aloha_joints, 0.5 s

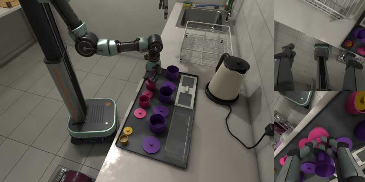R joints 17 10 78 9 -95 -31, 511 -306 65, 0 0 -100, 88 48 1, 3, tips 0 -13 145, 12 10 147, -12 4 145. L joints 49 -18 65 -13 -115 98, 619 89 291, 0 0 -100, 0 -100 0, 126, tips 0 75 145, 12 -74 147, -12 -74 147. Torso joints 944. Base. Camera 385 -1008 726, 4 68 -73, 100 -6 0
[0.862, -0.313, 1.131, -0.224, -2.007, 1.716, 1.00, 0.000, 0.075, 0.145, 0.012, -0.074, 0.147, -0.012, -0.074, 0.147, 0.294, 0.166, 1.365, 0.163, -1.654, -0.537, 0.02, 0.000, -0.013, 0.145, 0.012, 0.010, 0.147, -0.012, 0.004, 0.145, 0.944, 0.000, 0.000, 0.000]

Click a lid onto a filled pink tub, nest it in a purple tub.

[0.860, -0.314, 1.134, -0.225, -2.008, 1.715, 1.00, 0.000, 0.075, 0.145, 0.012, -0.074, 0.147, -0.012, -0.074, 0.147, 0.303, 0.182, 1.409, 0.177, -1.707, -0.531, 0.00, 0.000, -0.008, 0.143, 0.012, 0.002, 0.144, -0.012, 0.003, 0.145, 0.944, 0.000, 0.000, 0.000]
